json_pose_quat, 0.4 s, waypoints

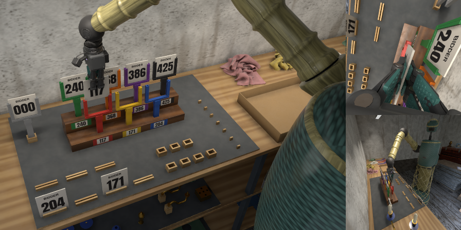R 908 -183 297, 0 0 -100, 85 -52 0, 2. Base. Camera 152 632 1121, 35 -67 -66, -85 -52 8
{"arm": {"position": [0.908, -0.183, 0.297], "rotation": [0.000, -0.872, -0.490, 0.001], "gripper": 0.002}, "base": [0.000, 0.000, 0.000]}

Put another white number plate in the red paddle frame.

{"arm": {"position": [0.908, -0.183, 0.276], "gripper": 0.000}}
